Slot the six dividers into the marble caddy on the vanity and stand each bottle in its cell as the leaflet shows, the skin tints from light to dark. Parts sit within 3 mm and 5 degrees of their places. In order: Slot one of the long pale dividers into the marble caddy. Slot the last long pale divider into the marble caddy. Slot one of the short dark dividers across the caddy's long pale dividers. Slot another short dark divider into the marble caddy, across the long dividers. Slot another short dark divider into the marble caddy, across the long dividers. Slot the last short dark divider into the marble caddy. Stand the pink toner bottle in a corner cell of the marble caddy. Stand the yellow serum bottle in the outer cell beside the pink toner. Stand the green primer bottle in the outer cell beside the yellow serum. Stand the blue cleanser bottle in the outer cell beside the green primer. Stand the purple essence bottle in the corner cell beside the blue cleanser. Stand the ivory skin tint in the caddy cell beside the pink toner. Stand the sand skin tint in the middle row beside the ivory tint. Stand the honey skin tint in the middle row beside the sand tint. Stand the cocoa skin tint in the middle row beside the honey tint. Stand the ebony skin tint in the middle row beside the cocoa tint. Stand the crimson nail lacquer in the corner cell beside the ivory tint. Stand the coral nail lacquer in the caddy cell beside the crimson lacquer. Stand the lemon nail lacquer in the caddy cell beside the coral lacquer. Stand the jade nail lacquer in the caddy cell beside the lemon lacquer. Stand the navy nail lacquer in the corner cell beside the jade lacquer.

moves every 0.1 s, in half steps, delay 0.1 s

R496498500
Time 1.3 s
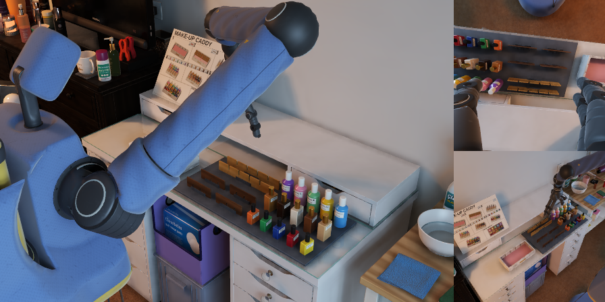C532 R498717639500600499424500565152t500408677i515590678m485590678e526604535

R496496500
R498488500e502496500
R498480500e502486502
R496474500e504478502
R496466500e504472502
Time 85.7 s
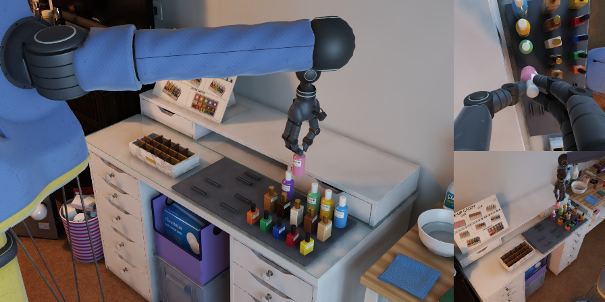C532 R550734630497600499418497443008t500484676i515515677m485515678e544610529

R428474553
R418482558
R411490562498498500500e484482577
R411494564e480468584
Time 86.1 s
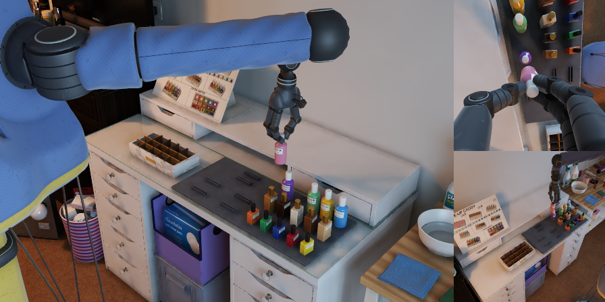C532 R534730642497600498418496442008t500484676i515515677m485515678e543609540

R411494564e478482582
R411494562e478502576
R414500560500498502500e479510570
R413500562e475508574
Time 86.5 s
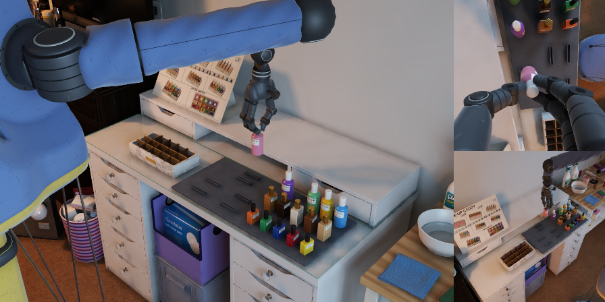C532 R515730657497600497419496442008t500484676i515515678m485515678e539604558

R411498562e470508577
R409498561e468510577
R411500562e466514575
R411502562502498502500e462516575
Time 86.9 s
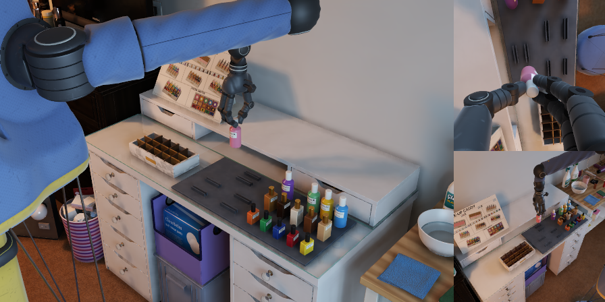C532 R497730671497600497419495441008t500484676i515515678m485515678e532605575

R412502560e458512574
R412500560
R412502560500500500500
R412504560500498500500
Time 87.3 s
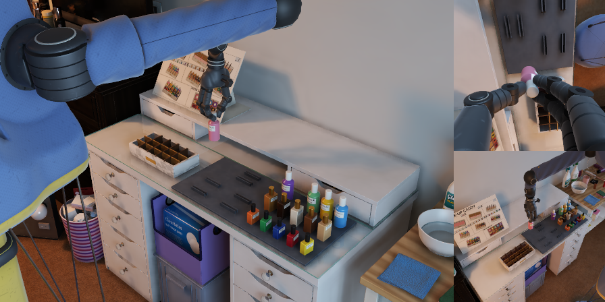C532 R478732685496600497420495440008t500484676i515515678m485515678e523607592

R410504559e440508578
R410504559e432482580
R410504559e428484577
R410506559502498500500e431506569
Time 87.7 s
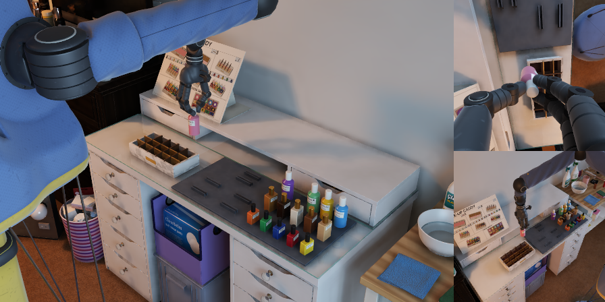C532 R459734699496600497420495440008t500484676i515515678m485515678e510607610

R412506558
R412510558
R410514557
R410520555500498500500
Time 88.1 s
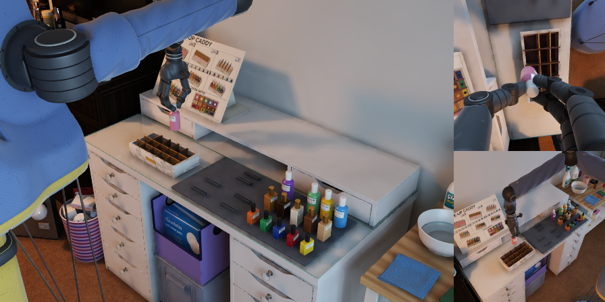C532 R439736713496600497421494439008t500484676i515515678m485515678e495609625

R414526552e418528558
R421536546
R438538538
R455532528502500500500
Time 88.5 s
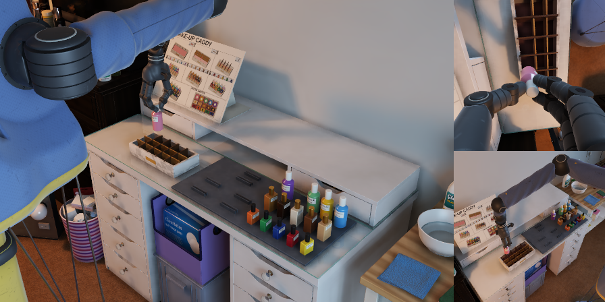C532 R422744724495600496422494438008t500484676i515515678m485515678e477615639

R474520518
R489510507
R496502500
hold
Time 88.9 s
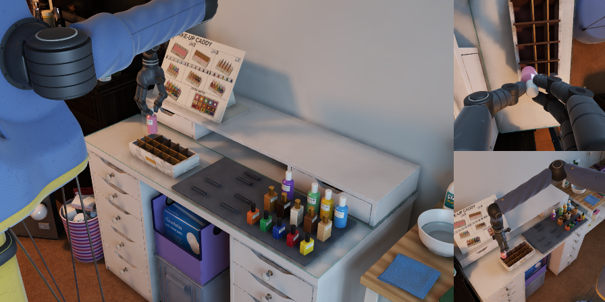C532 R417748728495600496421494438008t500484676i515515678m485515678e470620643

hold
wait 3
R498498498
hold
R496498498
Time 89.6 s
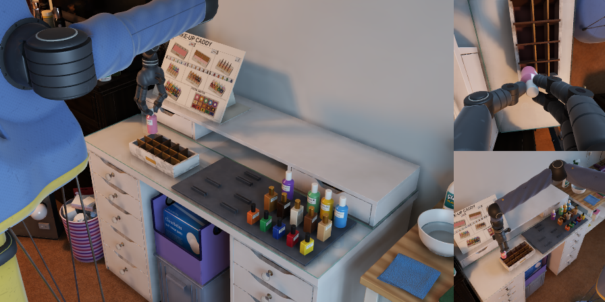C532 R417748728495600497422494438008t500484676i515515678m485515678e471620642

hold
hold
R500506500
R500516502
R500524500
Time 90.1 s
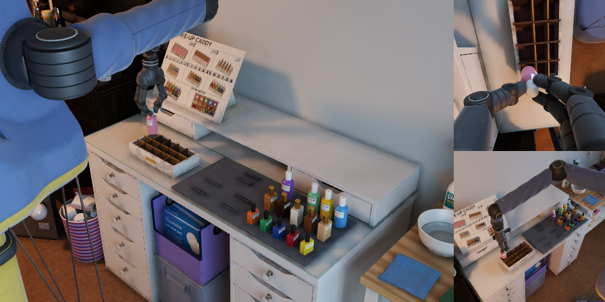C532 R417749728495600497422494438008t500484676i515515678m485515678e470621642

R498530500500502500500
R498536500
R498540498
R498536498
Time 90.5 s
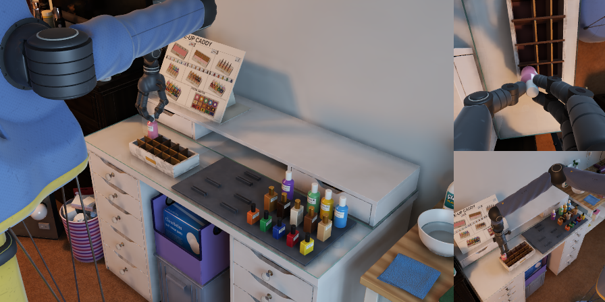C532 R417757728495600496421494439008t500484676i515515678m485515678e469626643

R498524500
R498510500t500509496m500490496
hold
R498502498
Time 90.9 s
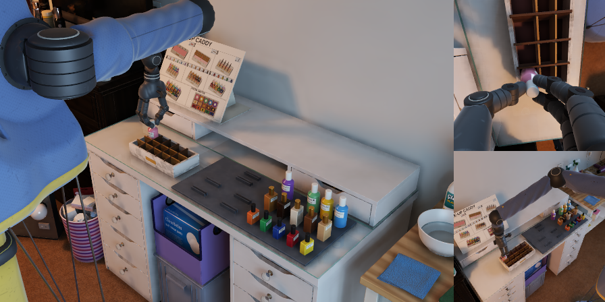C532 R417762728495600496421494439008t500485676i515515677m485515678e468630643

hold
Rt500507497i500495498m500493497
Rt500502499i500498499m500498499
Rt500499500i500501500m500501500
Rt500498500i500502500m500502500
Rt500497500i500503500m500503500
Rt500496500i500505500m500504500
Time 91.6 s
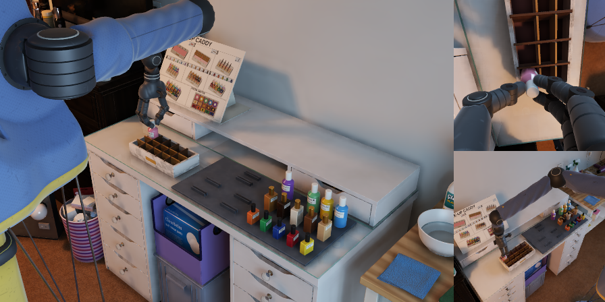C532 R417763728495600497421494439011t500483676i515516677m485516678e468630643

Rt500494500i500506500m500506500
Rt500496501i500505501
Rt500497501
Rm500501500
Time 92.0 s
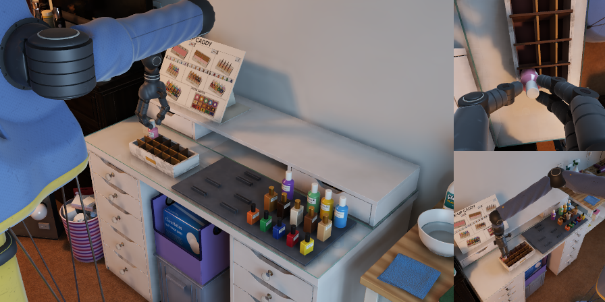C532 R418763728495600496421494439022t500477676i515522678m485522678e468630643

R498494500
R498482500
R498468498
R505466492e508478497
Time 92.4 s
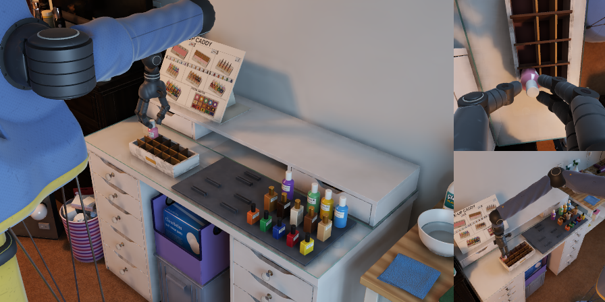C532 R418761728495600497421494439024t500476677i515523678m485523678e468629643

R516474485e515478495
R535478471e538484480
R553478455e559486470
R570480445
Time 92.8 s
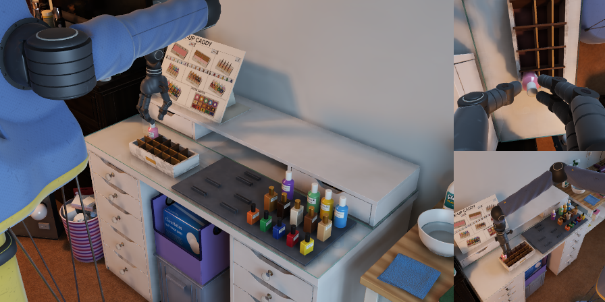C532 R422756724495600497421494439024t500476677i515523678m485523678e474624640

R581482438
R585482434
R583484434498502500500
R581486434e570484443
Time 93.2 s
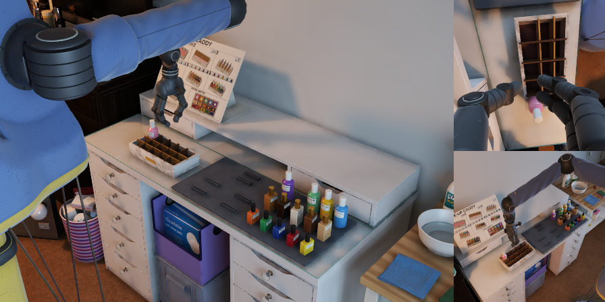C532 R439752711495600497421494439024t500476677i515523678m485523678e493619628

R583486434e566478440
R585486434
R585488434500502500500
R585492434
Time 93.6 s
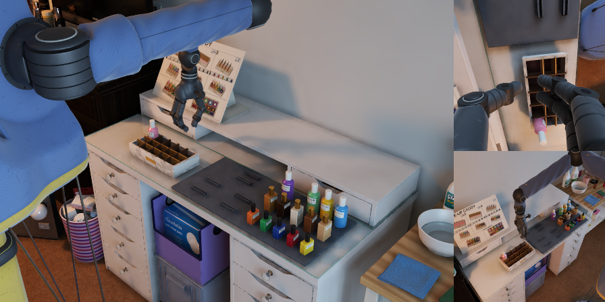C532 R458749696495600497420494440024t500476677i515523678m485523678e509614613

R583490436e555488431
R583492436498500498500e549486433
R583492436e549488429
R583496434498502500500e545492428
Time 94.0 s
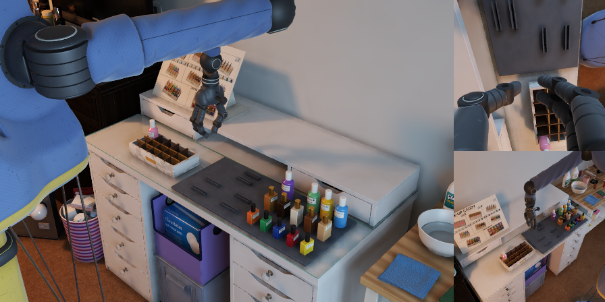C532 R477748682496600498420495440024t500476677i515523678m485523678e522611596

R585492438
R585500434
R585500434500500498500
R585500434500502498500
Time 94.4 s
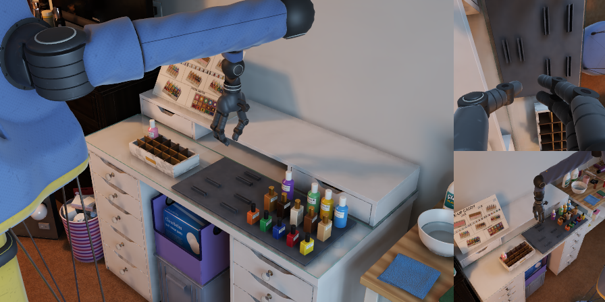C532 R496747667495600497419495441024t500476677i515523678m485523678e531609578

R585500436e529496429
R585498436e525492432
R585498436e523496432
R583500436500502498500e521502430
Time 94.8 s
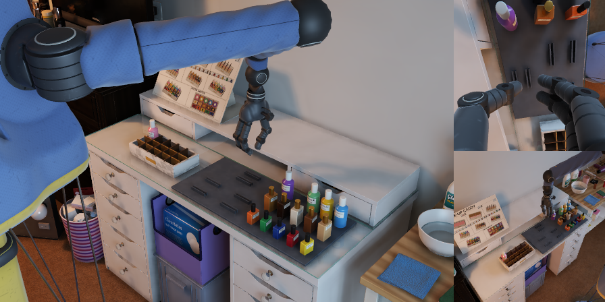C532 R515748652496600498419495442024t500476677i515523678m485523678e538608561

R583500434e519504430
R585498434e517504433
R585498438e512498443
R585502436
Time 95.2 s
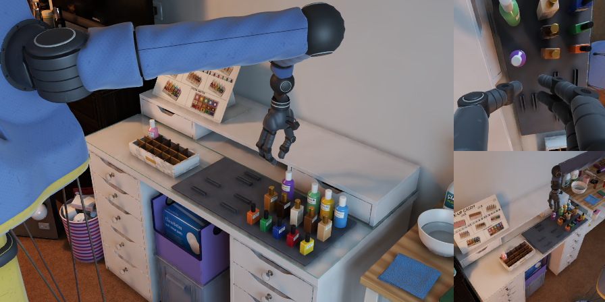C532 R535748637496600498418496442024t500476677i515523678m485523678e542608544

R585500436500502498500e510524437
R585500434e511532431
R583504434e508524440
R581504438e504508456
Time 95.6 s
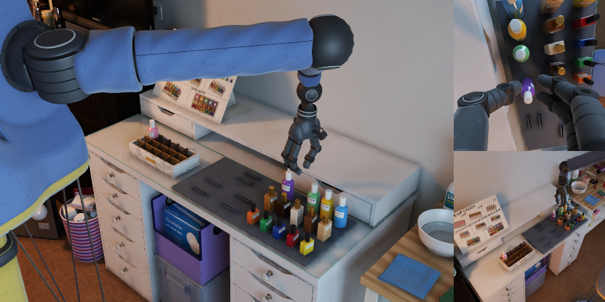C532 R554749623496600498418496443024t500476677i515523678m485523678e544611529

R574506441
R556504457500502498500
R539506468
R520504484
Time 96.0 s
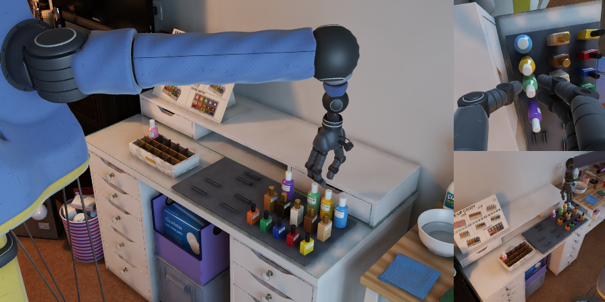C532 R570751610496600498418496443024t500476677i515523678m485523678e545612520

hold
R496496500
hold
hold
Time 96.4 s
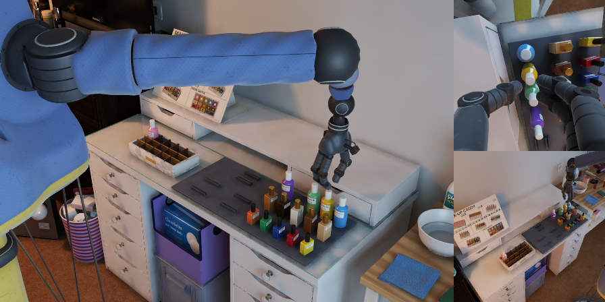C532 R573752608497600498417496444024t500476677i515523678m485523678e545612518

hold
R498496500
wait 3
R496514502
R498532502
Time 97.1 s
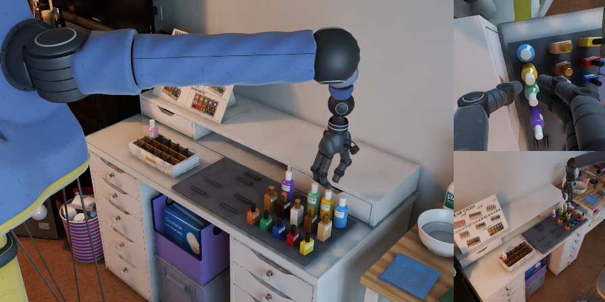C532 R573752608497600498417496444024t500476677i515523678m485523678e545612519

R498544502
R498544500
R498530498
R496514498
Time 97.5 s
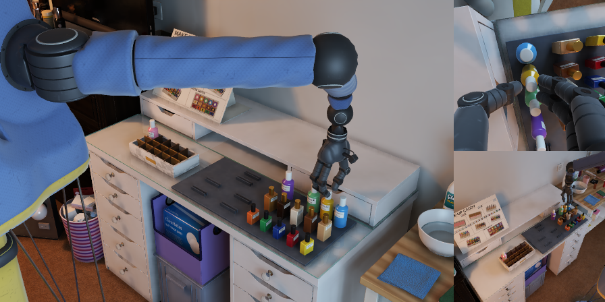C532 R573761609497600498417496444024t500476677i515523678m485523678e545617522

R496502500e501502512
hold
hold
hold
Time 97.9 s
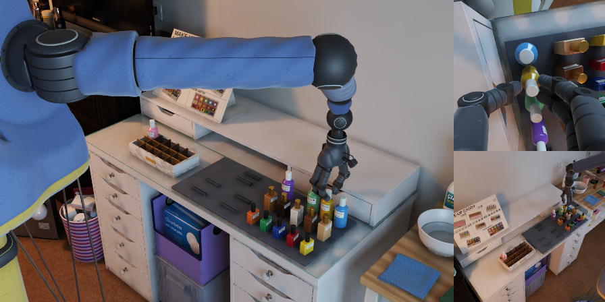C532 R573764609497600498417496444024t500476677i515523678m485523678e545617523

Rt500505500i500495500m500497501
Rm500496501
Rt500506500i500494500m500495500
Rt500505500i500494500m500494500
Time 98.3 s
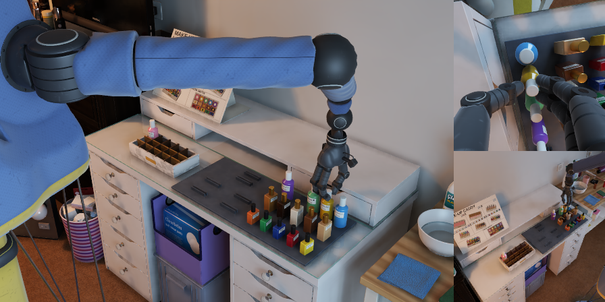C532 R573764609497600498417496444017t500480677i515519678m485520679e545617523

Rt500505500i500494500m500494500
Rt500501500i500499500m500494500
Ri500500499m500494499
Rt500504498i500495498m500498499
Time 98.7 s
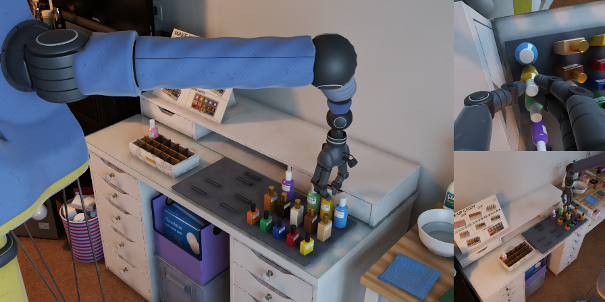C532 R573764609497600498417496444011t500482677i515517679m485515679e545617523

Rt500509497i500492497m500496498
Rt500511496i500490497m500495497
R496494498i500491497
R496474498m500494498
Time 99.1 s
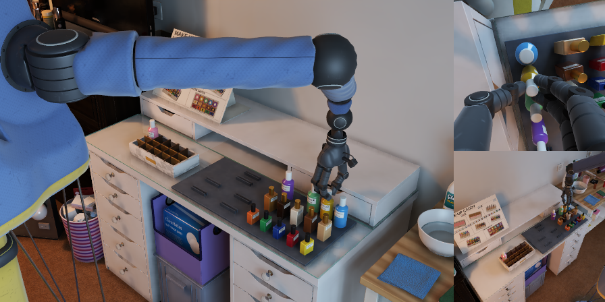C532 R573764609497600498417496444009t500484677i515516678m485514678e545617523

R498450500
R496426502t500510496
R494408503
R489396507498498500500t500511496i500490497m500493498e499460492
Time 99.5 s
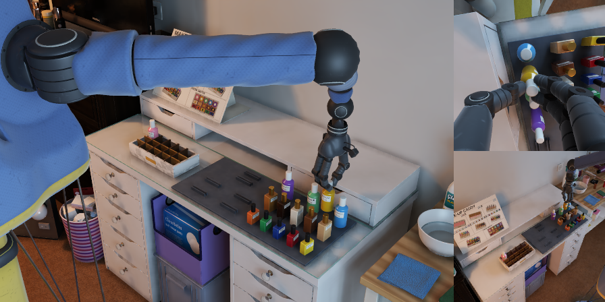C532 R573752609497600499417497444008t500484677i515516679m485514678e545614519

R485396513t500512495i500489496m500492497e498460502
R476412522t500513495i500488496e497464508
R467432529
R454452542
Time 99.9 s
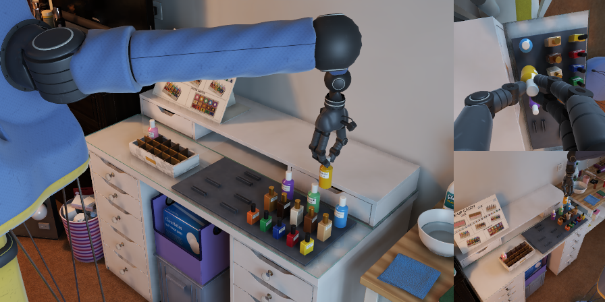C532 R569732613498600498418497443008t500485677i515516679m485513678e544604516

R437470552498498502500
R424486561
R417494564e496498562
R413500566e493496568
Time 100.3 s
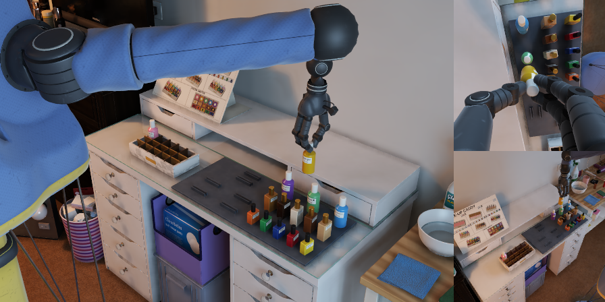C532 R555728625497600497418496442008t500485677i515516679m485513678e544602524

R413502564e493504566
R413504562500498502500e491508567
R413504564e489508567
R411504564e487512569
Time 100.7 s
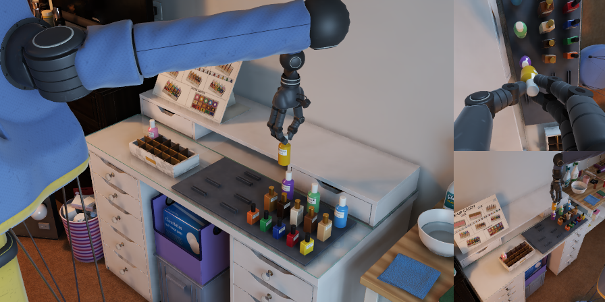C532 R537729640497600497419496442008t500485677i515516679m485513678e542601539

R413502564e483508575
R411504564e480510576
R409506563e478512576
R411506564e477510574
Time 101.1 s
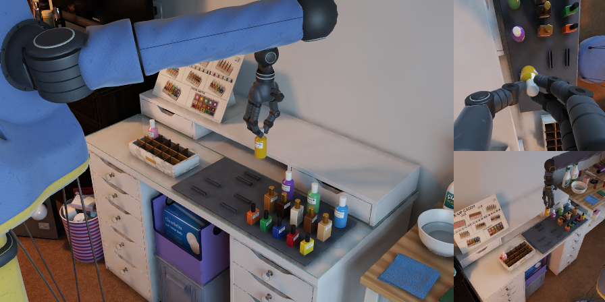C532 R518731654497600497419495442008t500485677i515516679m485513678e539602556

R413506562500498502500e472514578
R411504562e470518577
R411506562e466514577
R411506562e464514575
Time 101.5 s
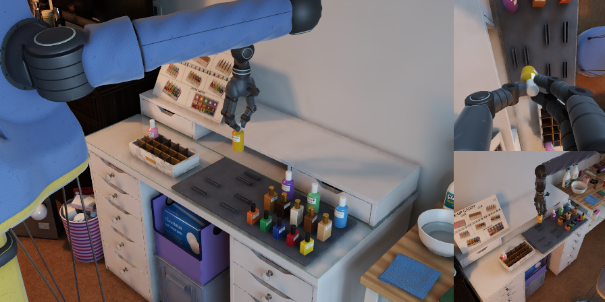C532 R499733669496600496419494441008t500485677i515516679m485513678e533604574

R411506562e460518576
R411506562502498500500e456518576
R412508560e452518576
R412508560e450518573
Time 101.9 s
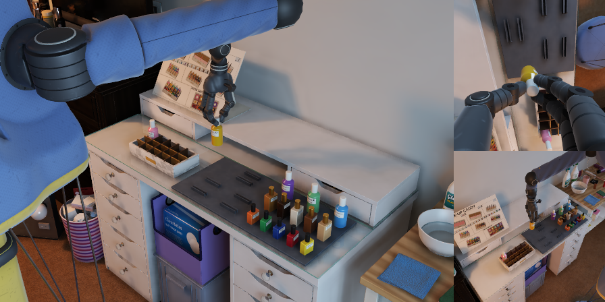C532 R480735683496600497420495440008t500485677i515516679m485513678e524607591

R412510560e446520573
R410510559500498502500e443524573
R410508559e441522570
R410510557e437524568
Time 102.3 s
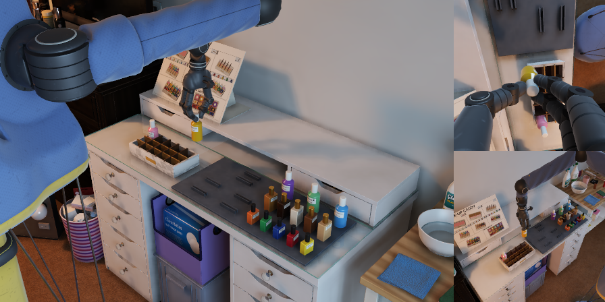C532 R461738697495600496421493440008t500485677i515516679m485513678e512610608

R410514557e433522568
R410518555
R410514555
R415520548
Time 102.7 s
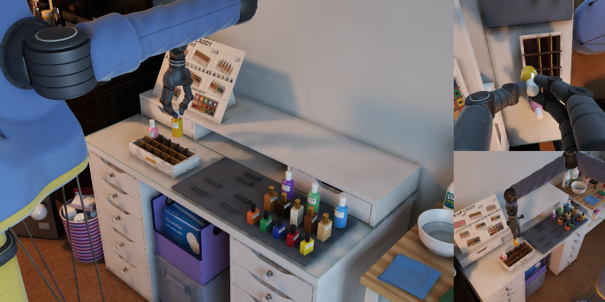C532 R442742710495600496421493440008t500485677i515516679m485513678e497614624

R423520545502498500500
R443518532
R462516518
R483510508
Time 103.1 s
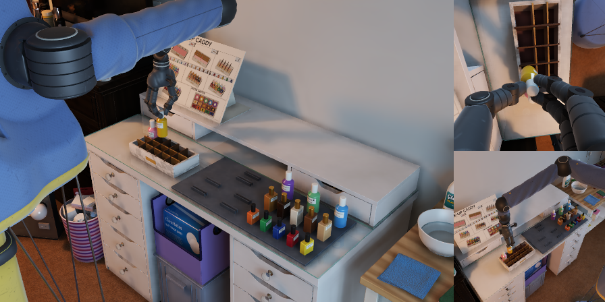C532 R427747719495600496421493439008t500485677i515516679m485513678e484620634

R496504502
hold
R496498498
hold
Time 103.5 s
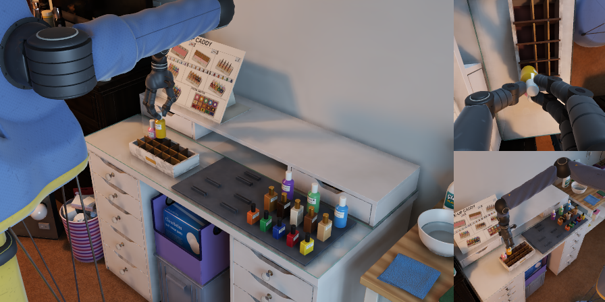C532 R426748720495600497421494439008t500485677i515516679m485513678e482622635

hold
R498504500498512500500
R500514500496520500500
R500524498498514500500e489522509
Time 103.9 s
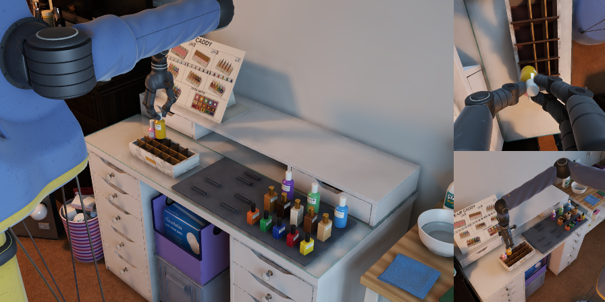C532 R426750720494600496418493444008t500485677i515516679m485513678e482623636

R498532500e489518505
R496538498e489528505
R496540498
R498534500
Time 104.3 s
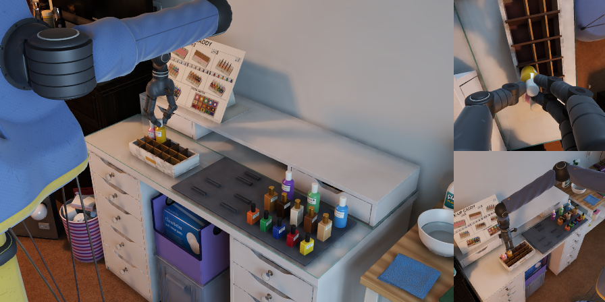C532 R426758720494600495416493447008t500485677i515516679m485513678e480627636

R498524500
R498512498
hold
hold
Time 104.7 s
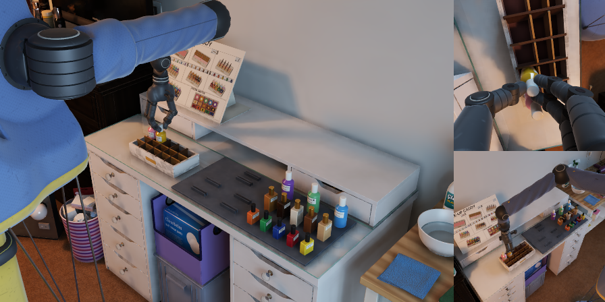C532 R426762720494600496416493447007t500485677i515516679m485513678e479631637

hold
Rt500506498i500493498m500496499
Rt500499500i500499500m500499500
Rt500498500i500501500m500502500
Rt500497500i500503500m500503500
Rt500497500i500504500m500504500
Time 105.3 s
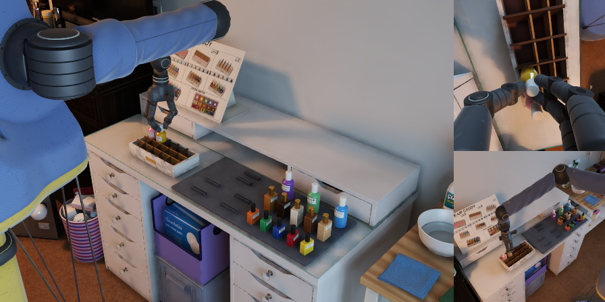C532 R426762720494600496416493447011t500483677i515518679m485514678e479631637

Rt500493500i500507500m500508500
Ri500505499m500509500
Rt500496500i500502499m500506500
Rm500502500
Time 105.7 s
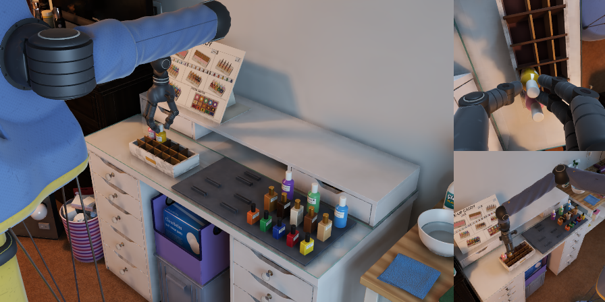C532 R426763720494600496415493447024t500476677i515524679m485522678e479631636

Ri500499500
R498490500m500499500
R498474500
R501466494
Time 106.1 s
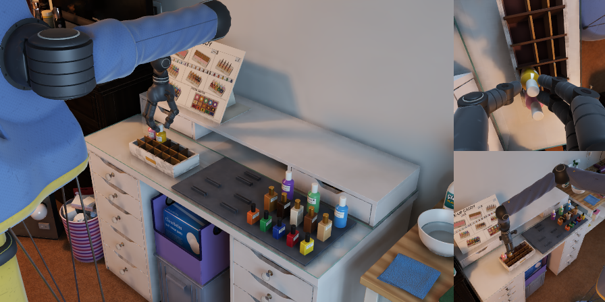C532 R426761720494600496415493447025t500476677i515523678m485523678e480631636

R507470487
R523476474
R540474460
R558474445
